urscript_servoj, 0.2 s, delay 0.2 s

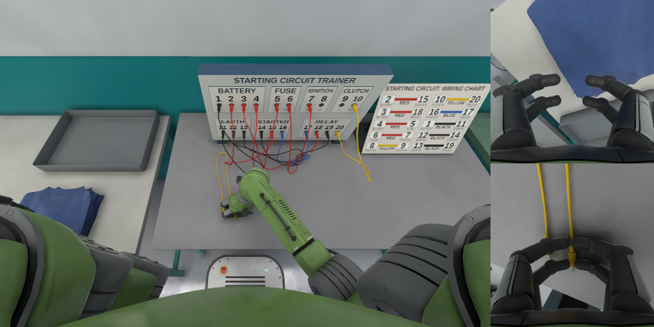R joints -33 -44 76 56 46 -99 141, 325 44 824, -6 29 -96, 19 -94 -29, 1, tips 19 -10 131, 18 7 131, -18 11 131, -18 -11 131. L joints 72 1 75 31 133 136 -58, 247 643 977, 7 -3 -100, 44 90 0, 33, tips 18 25 131, 18 -24 131, -18 -24 131, -18 24 131. Torso joints 766. Base. Head 0 60. Camera 98 2 1596, 50 0 -87, 0 -100 0
servoj([-0.5762, -0.7616, 1.3244, 0.9859, 0.8103, -1.7312, 2.4572]) # right
rq_move(253) # right
set_thumb([0.019, -0.010, 0.131]) # right
set_index([0.018, 0.007, 0.131]) # right
set_middle([-0.018, 0.011, 0.131]) # right
set_ring([-0.018, -0.011, 0.131]) # right
servoj([1.2517, 0.0115, 1.3084, 0.5390, 2.3237, 2.3797, -1.0147]) # left
rq_move(189) # left
set_thumb([0.018, 0.025, 0.131]) # left
set_index([0.018, -0.024, 0.131]) # left
set_middle([-0.018, -0.024, 0.131]) # left
set_ring([-0.018, 0.024, 0.131]) # left
set_torso([0.766])
set_base([0.000, 0.000, 0.0000])
set_head([0.0009, 1.0472])

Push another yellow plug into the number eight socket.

servoj([-0.5526, -0.7741, 1.3398, 0.9901, 0.8010, -1.7737, 2.4298]) # right
rq_move(236) # right
set_thumb([0.019, -0.015, 0.131]) # right
set_index([0.018, 0.015, 0.130]) # right
set_middle([-0.018, 0.015, 0.130]) # right
set_ring([-0.018, -0.016, 0.130]) # right
servoj([1.2520, 0.0126, 1.3076, 0.5385, 2.3239, 2.3794, -1.0147]) # left
set_middle([-0.018, -0.025, 0.131]) # left
set_base([0.000, 0.000, 0.0001])
